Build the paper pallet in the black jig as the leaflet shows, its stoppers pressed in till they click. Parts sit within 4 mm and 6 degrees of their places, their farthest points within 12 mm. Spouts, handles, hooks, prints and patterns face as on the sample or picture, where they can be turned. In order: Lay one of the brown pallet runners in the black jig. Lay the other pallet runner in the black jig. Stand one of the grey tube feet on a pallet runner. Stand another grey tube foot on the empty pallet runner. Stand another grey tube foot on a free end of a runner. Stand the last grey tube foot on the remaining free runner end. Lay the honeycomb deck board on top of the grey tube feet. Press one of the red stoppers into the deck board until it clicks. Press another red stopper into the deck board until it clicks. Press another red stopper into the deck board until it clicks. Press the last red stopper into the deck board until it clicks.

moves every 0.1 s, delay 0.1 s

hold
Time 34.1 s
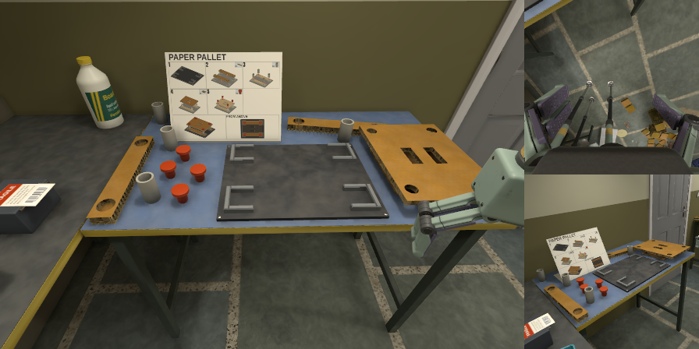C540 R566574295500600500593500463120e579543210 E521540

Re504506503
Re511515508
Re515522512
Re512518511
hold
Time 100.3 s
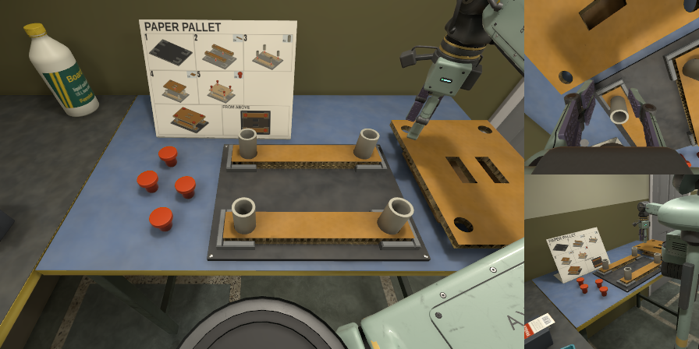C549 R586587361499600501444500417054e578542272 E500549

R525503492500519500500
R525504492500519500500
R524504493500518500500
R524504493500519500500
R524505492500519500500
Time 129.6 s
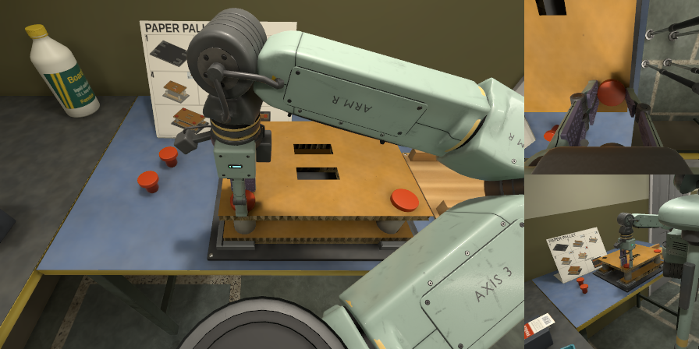C549 R491591317499600501498501400043e574550289 E500549

hold
hold
hold
hold
R500500499499500500518
R500499499
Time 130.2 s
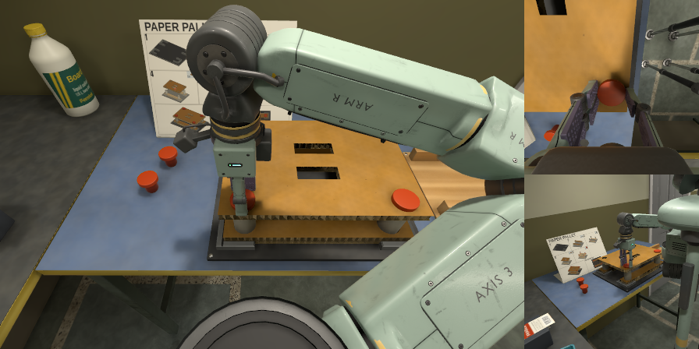C549 R491591317499600500498500400043e574550289 E500549

hold
hold
hold
hold
hold
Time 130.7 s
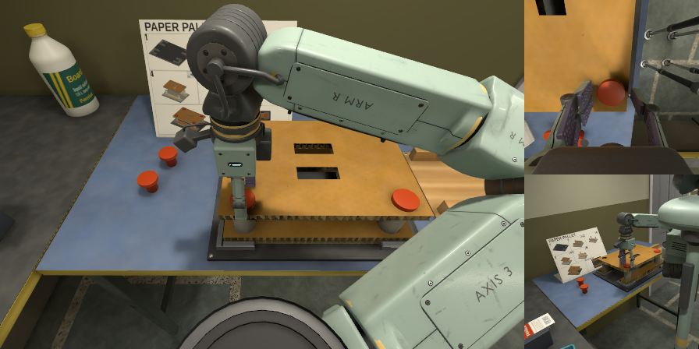C549 R491590317499600500498500400061e574550289 E500549

hold
R498491501
R494482504500500500503
R481478510
R468481517
R458489521
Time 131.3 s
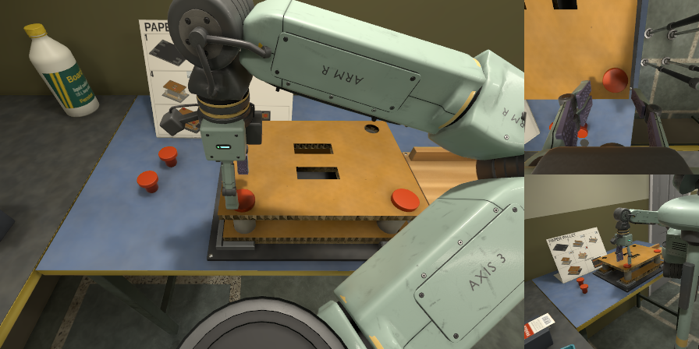C549 R485584320499600500498500400064e571546292 E500549

R454496523
R454503523
R453507524e459499537
R455512523501500500500e460511539
R454516523e459511535
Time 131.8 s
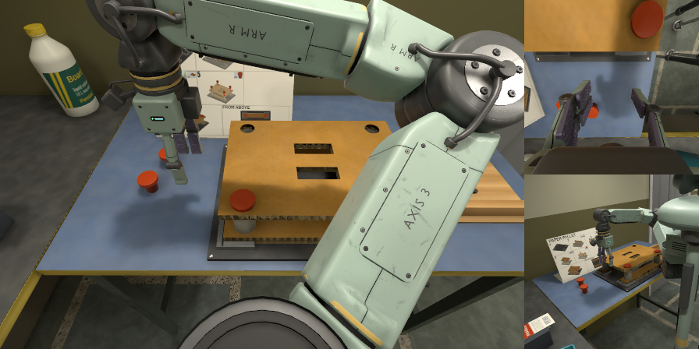C549 R460584333500600499498499400064e546540314 E500549

R456519523
R457521522
R460524521
R464526519
R471527515
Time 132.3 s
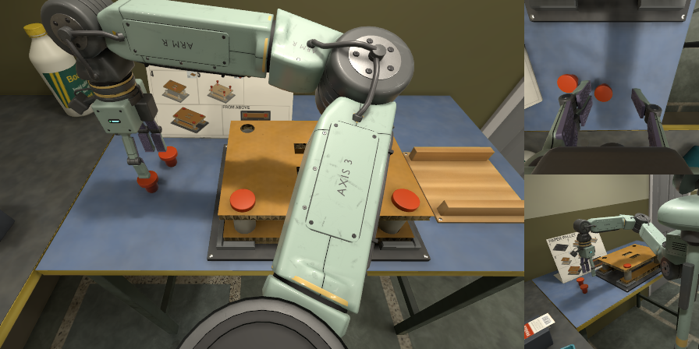C549 R440594343501600499498499400064e530542325 E500549

R480526511
R489521506
R495516503
R499509500
hold
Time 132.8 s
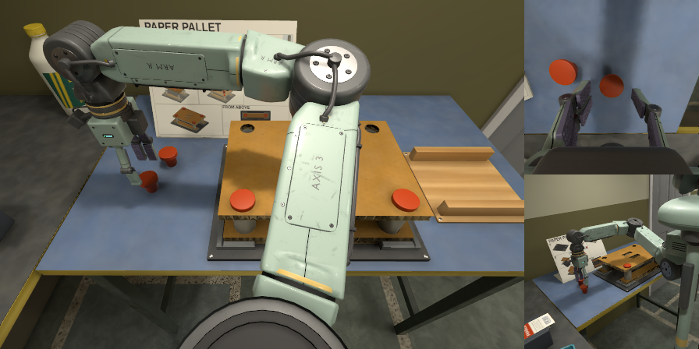C549 R433604347500600500498500400064e521547330 E500549

hold
hold
R500503500
R500507501
R500511501
R500513500
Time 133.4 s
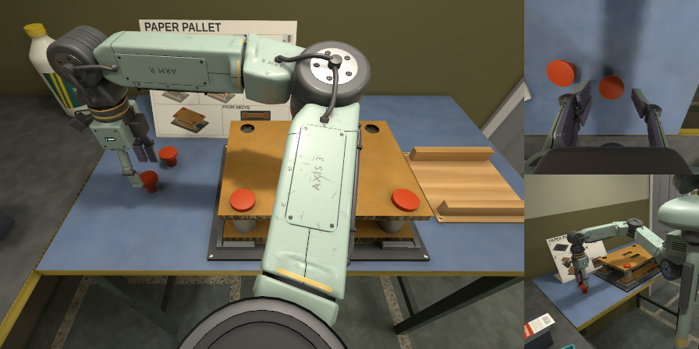C549 R433606347500600500498500400064e521548330 E500549

R500511499
R501507500500500500473
R500504500
R500503500
hold
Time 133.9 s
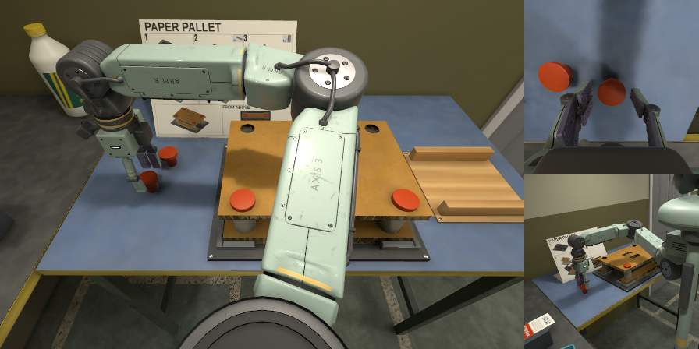C549 R433611347500600500498500400054e522551331 E500549

hold
hold
hold
hold
R503491501500500500490
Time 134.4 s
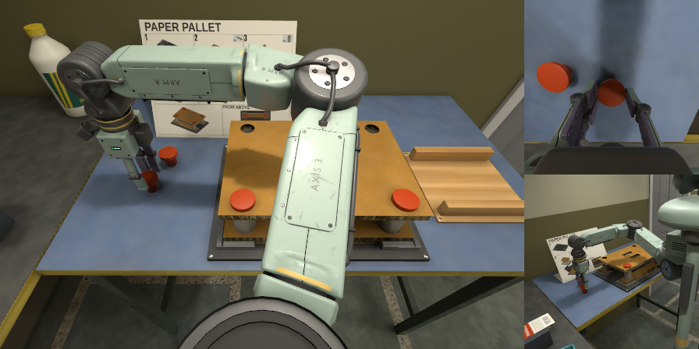C549 R433611347500600500498500400043e522551331 E500549

R507482503
R518473507
R529470512
R536469514
R539469515
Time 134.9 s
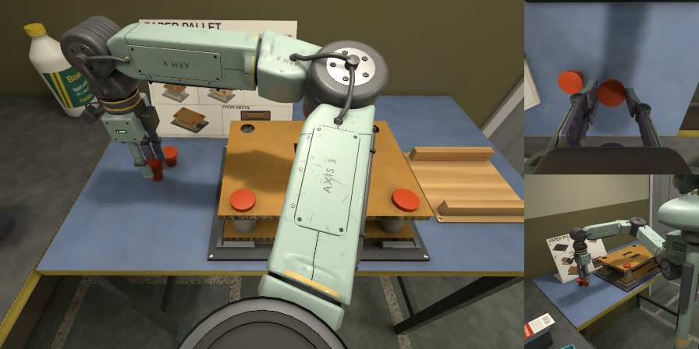C549 R442599351500600500498500400043e530546326 E500549

R539470515
R541471516
R541473516
R541474516
R543475517
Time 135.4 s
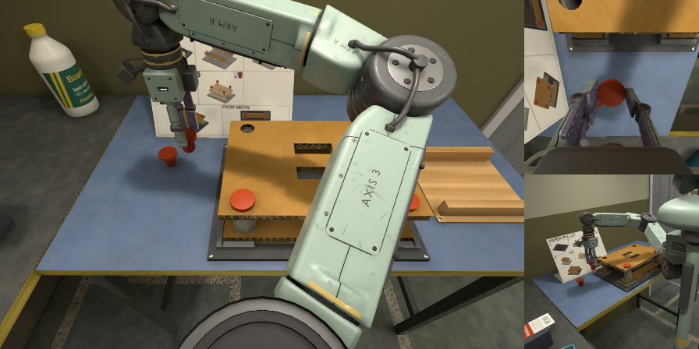C549 R461586358499600500498500400043e541543319 E500549

R543478517
R544482518
R543488517
R536499514
R528508511
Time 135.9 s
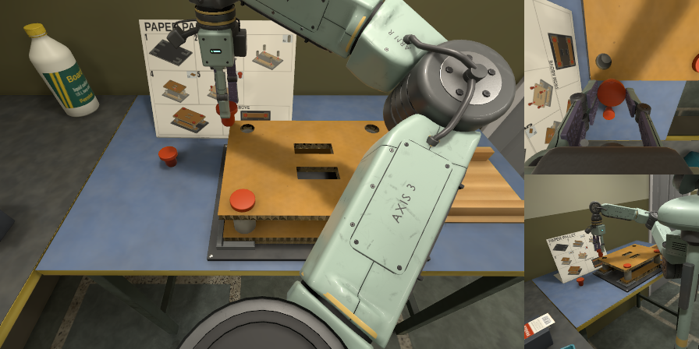C549 R485575367499600500498500400043e552542311 E500549

R516514506
R507513503
R501508501
hold
hold
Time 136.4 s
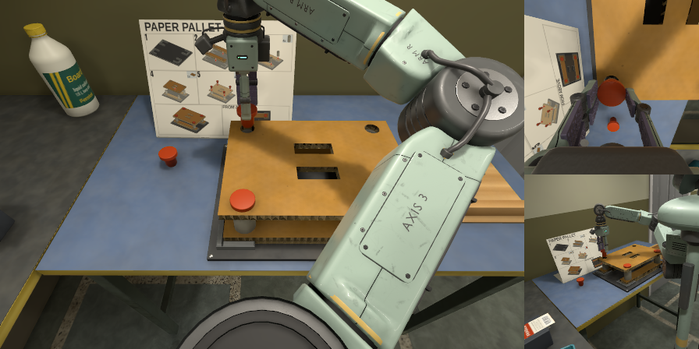C549 R491580369500600500498500400043e555545311 E500549

hold
R499501499501499500500
R499504499
R499506499
R500506500
R500506500
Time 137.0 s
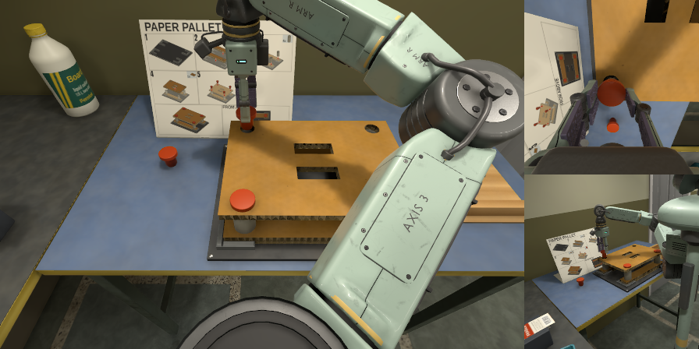C549 R491582369500600501499501400043e555546310 E500549

R500506500
R500505500
R500505500
R500506500
R500506500
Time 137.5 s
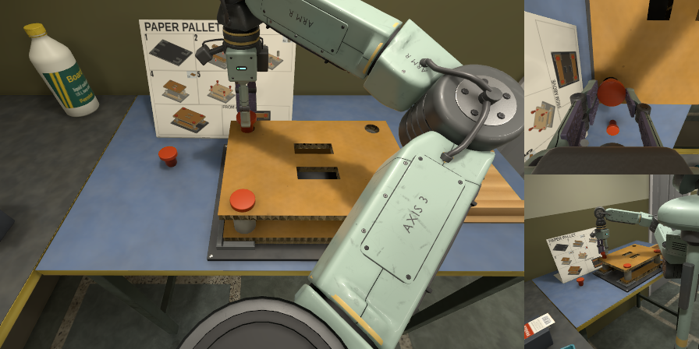C549 R491585369500600501499501400043e556547311 E500549

R500506500
R500506500
R501506500
R501506500
R500506500
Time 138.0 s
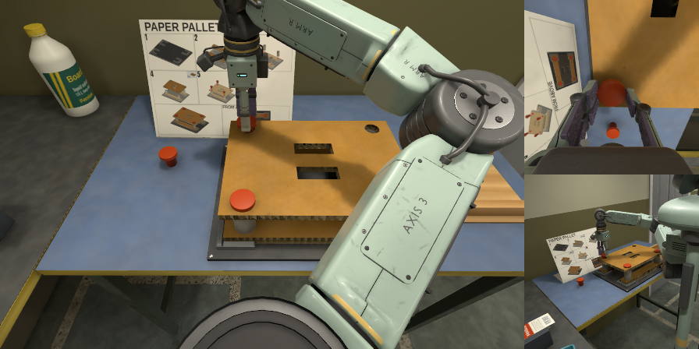C549 R491588369500600501499501400043e557549311 E500549

R500506500
R500506500
R500506501
R500506501
R500507501
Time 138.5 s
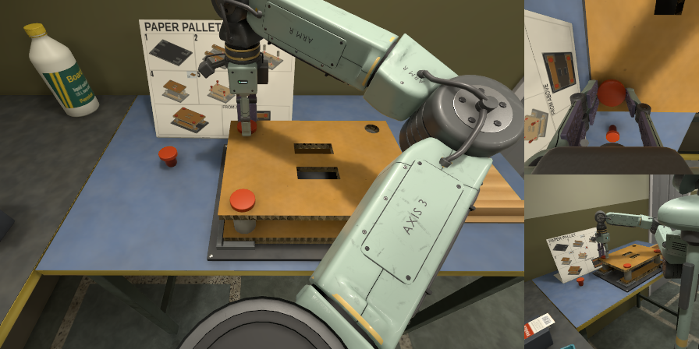C549 R491591369500600501499501400043e557550311 E500549

R500509501
R500512501
R500513501
R500516501
R500518501
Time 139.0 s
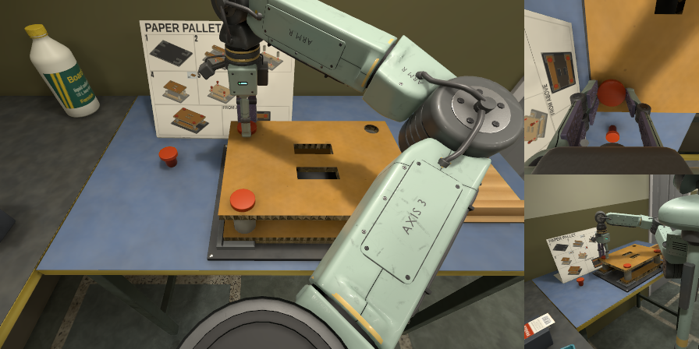C549 R491591369500600501499501400043e557551311 E500549

R500520501
R500501502
hold
hold
hold
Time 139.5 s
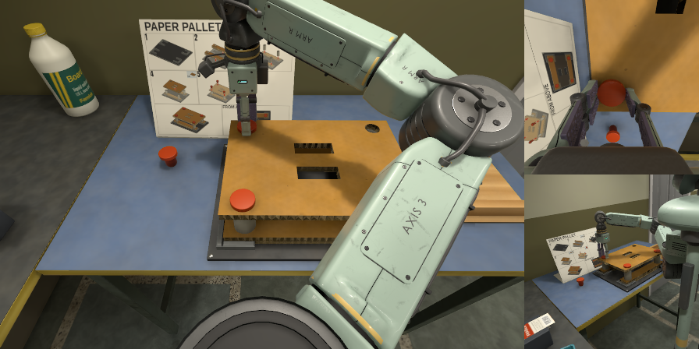C549 R491591369500600500499500400043e557550311 E500549

hold
hold
R500500500500500500517
hold
R500499500
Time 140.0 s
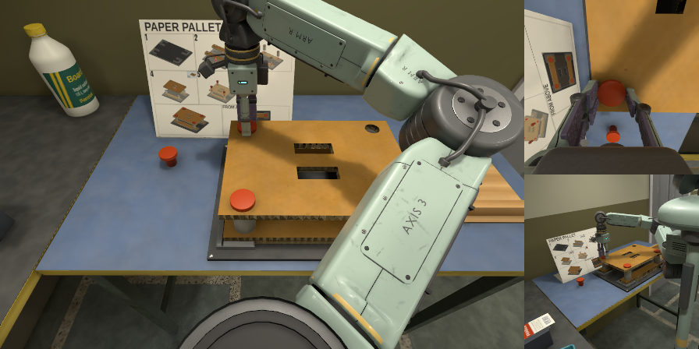C549 R491591369500600501499501400045e557550311 E500549

hold
hold
hold
hold
hold
R497490500
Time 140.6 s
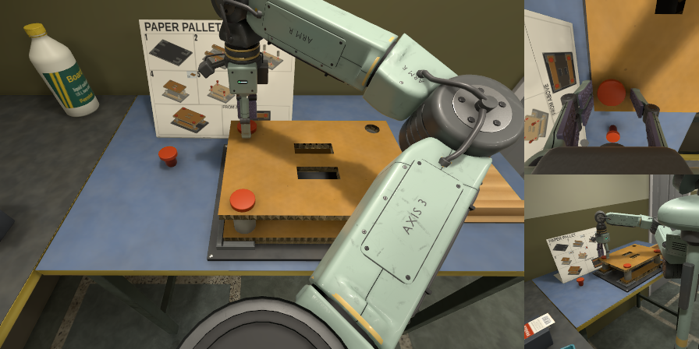C549 R491591369500600501499501400060e557550311 E500549

R491481499500500500503
R474479499
R457486499
R447498499
R445509498
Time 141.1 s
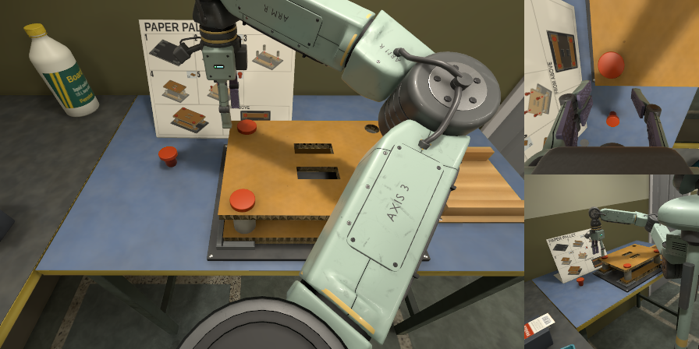C549 R478583369500600501499501400063e550545315 E500549

R446516498
R446521499
R449526499
R453528499
R461528499
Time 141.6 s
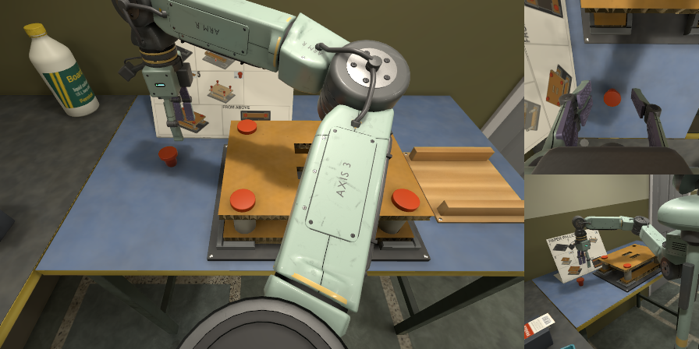C549 R451593368501600500499500400063e531546326 E500549

R470526499500500501500
R482522500
R492516500
R498509500
hold
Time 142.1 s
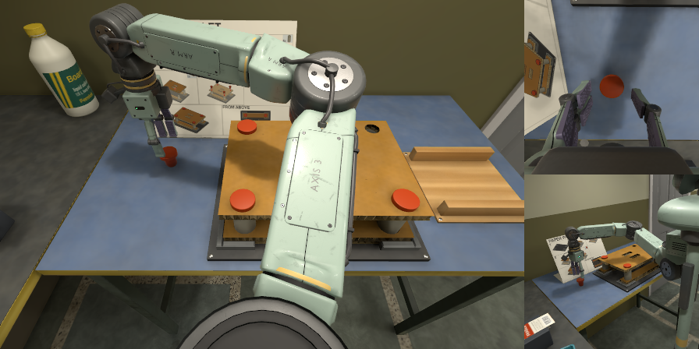C549 R440605368500600500499500400063e522552331 E500549

hold
hold
R500503500
R500507500
R501511500
R501512500
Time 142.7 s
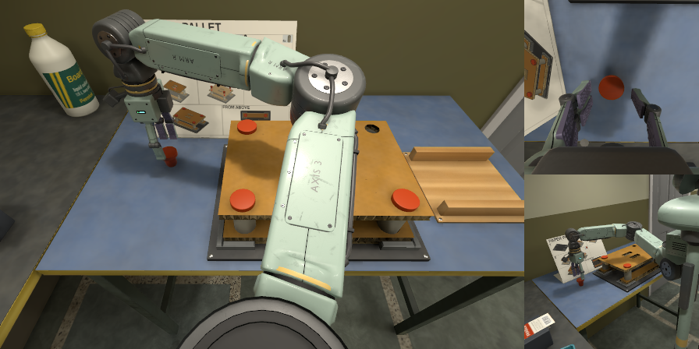C549 R440607368500600500499500400063e522553331 E500549

R501510500
R500507501500500500474
R500504501
R500503500
hold
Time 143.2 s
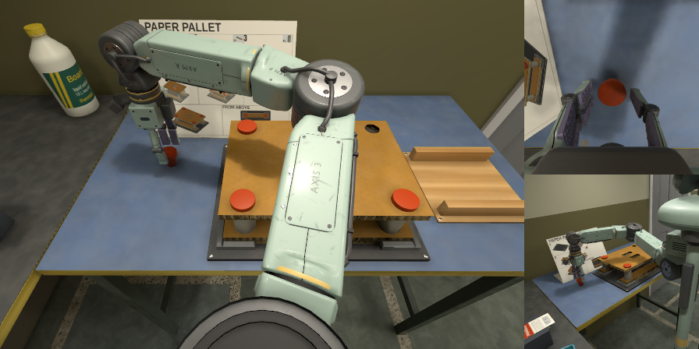C549 R440611368500600500499500400053e522555332 E500549

hold
hold
hold
hold
R502489500
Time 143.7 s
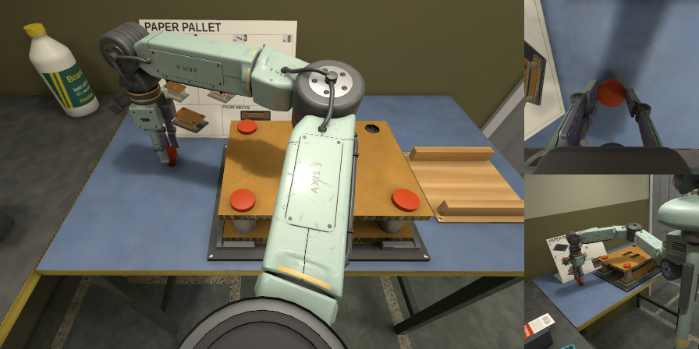C549 R440611368500600500499500400043e523555332 E500549

R505476500500500500490
R514464500
R524457500
R534455501
R540458500
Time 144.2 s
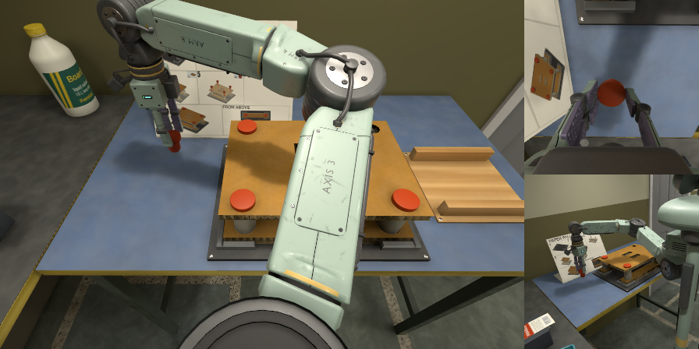C549 R449593368499600501499501400043e529547327 E500549

R544464500
R546468501
R550472501
R551475501
R553478500
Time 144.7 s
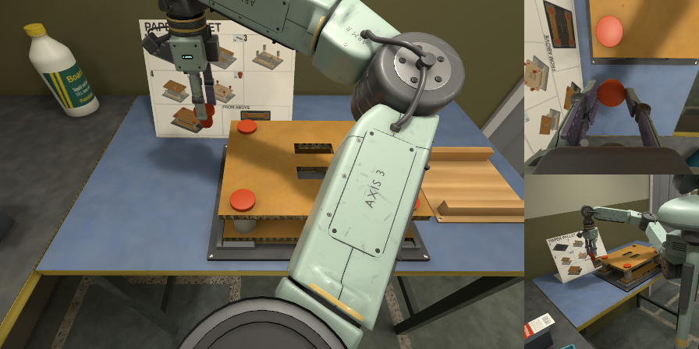C549 R474576368499600500499500400043e544541317 E500549

R554481500
R555484501
R555486501
R555489501
R555491500
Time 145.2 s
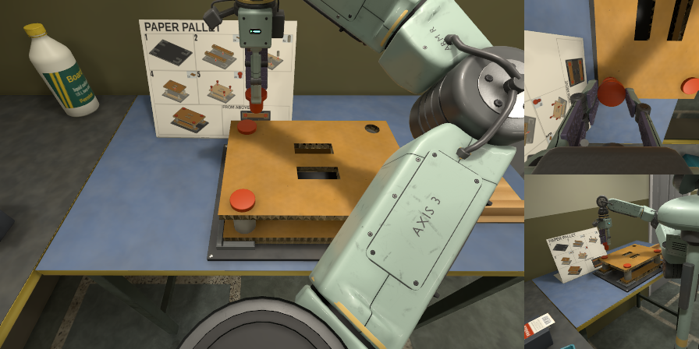C549 R502568368499600500499500400043e558541305 E500549

R557493500
R558495501e519498477
R558499501e516493475
R556501501e514496477
R557504500
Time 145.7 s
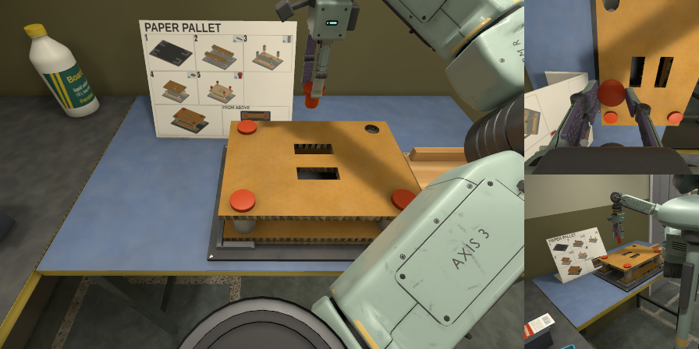C549 R532566368499600500499500400043e567541293 E500549

R556507500
R554513500
R552518501
R542521501e509503487
R532523501e507500488
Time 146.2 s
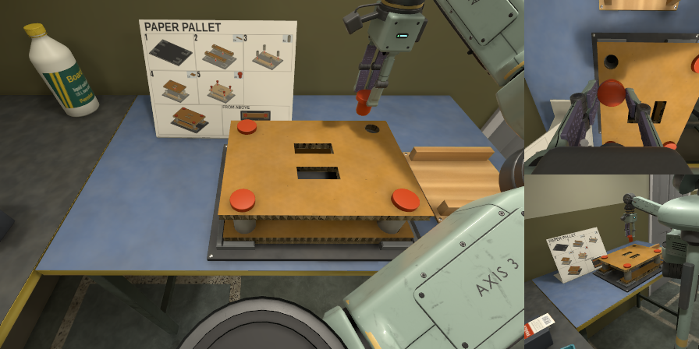C549 R559573368499600500499500400043e574545285 E500549

R519520500
R508517500
R502510500
hold
hold
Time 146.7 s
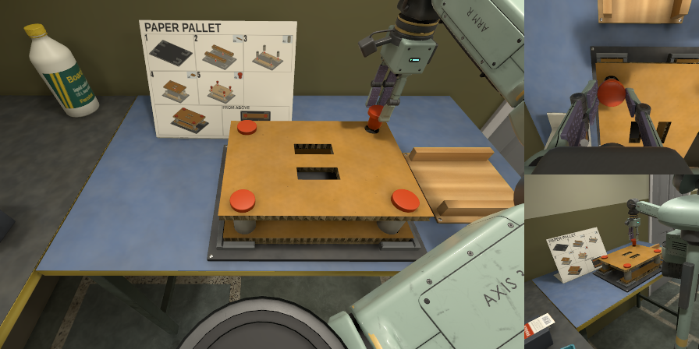C549 R564581368500600500499500400043e576547283 E500549

hold
R499501500
R499503500
R499504500
R500505500
R500506500
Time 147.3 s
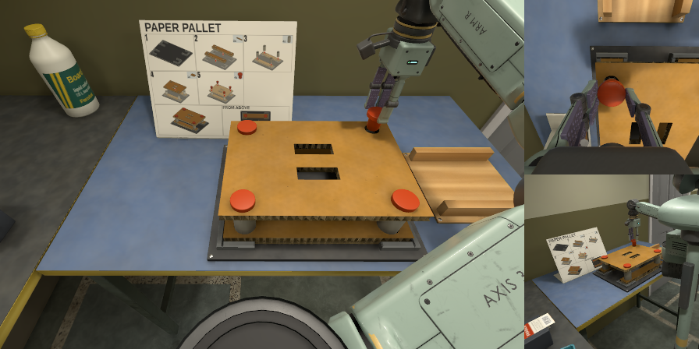C549 R564582368500600500499500400043e576548283 E500549

R500506500
R500506500
R500506500
R500506500
R500506500
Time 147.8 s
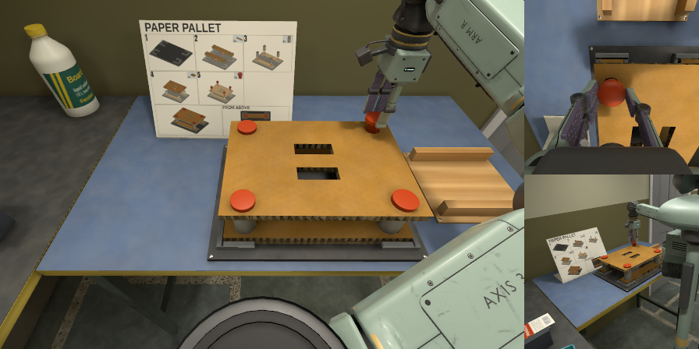C549 R564585368500600500499500400043e577550282 E500549

R500506500
R500506500
R500505500
R500505500
R500506500
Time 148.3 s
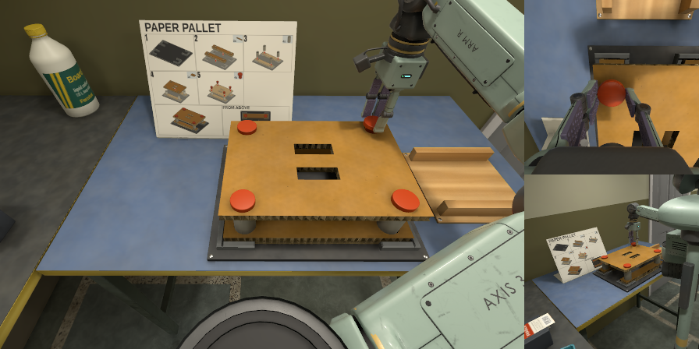C549 R564588368500600500499500400043e578551282 E500549

R500507500
R500506500
R500506500
R500506500
R500507500
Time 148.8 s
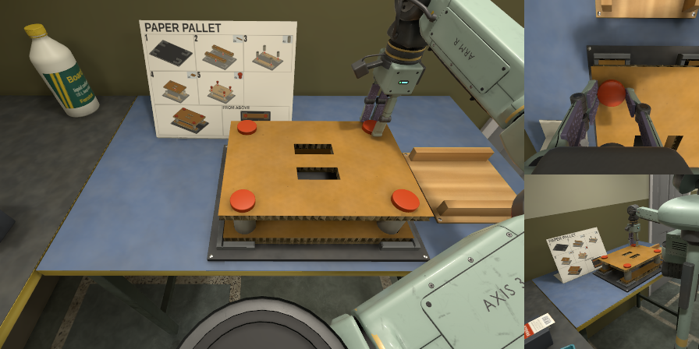C549 R564591368500600500499500400043e578552282 E500549

R500509500
R500511500
R500514501
R500516501
R500519501
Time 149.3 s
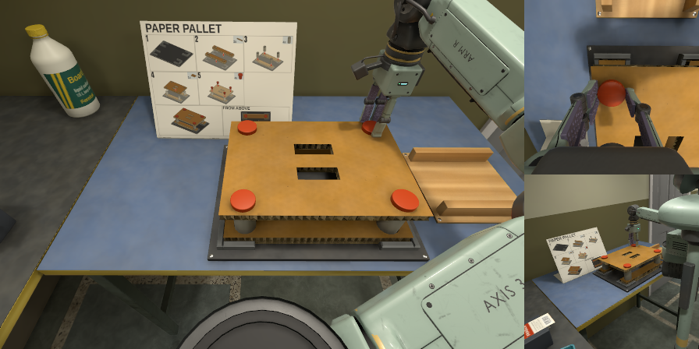C549 R564591369500600501499501400043e579553282 E500549

R500520501499500500500
R501502502500500500500
R501501502499500500500
R500501501
hold
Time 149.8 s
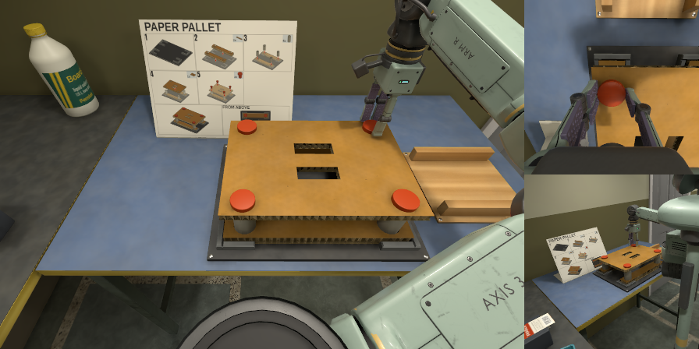C549 R564591369500600500499500400043e578552282 E500549

hold
hold
R500500500500500500518
R500499500
hold
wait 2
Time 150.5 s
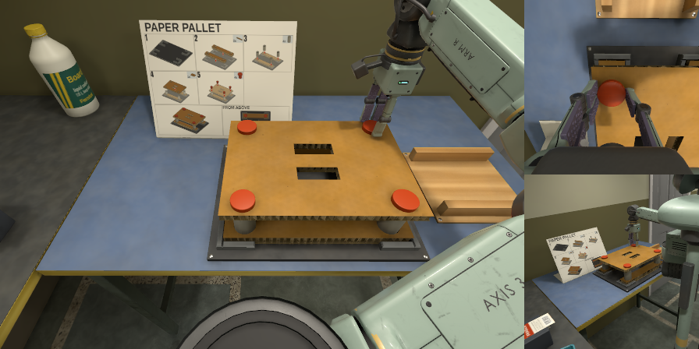C549 R564591368500600500499500400048e578552282 E500549

hold
hold
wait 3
R500501500
R500502500
hold
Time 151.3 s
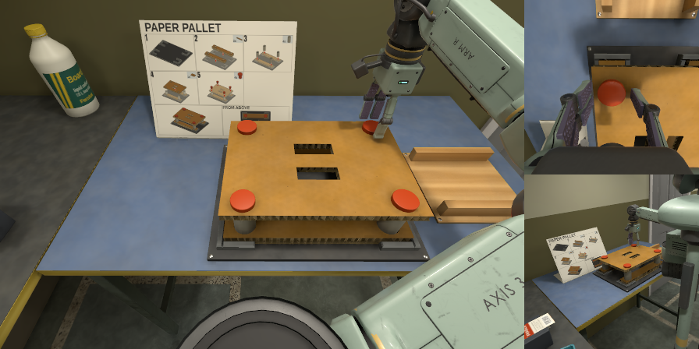C549 R564591368500600500499500400061e578552282 E500549

hold
hold
R500493500
R500484499500500500519
R498474497
R496469493
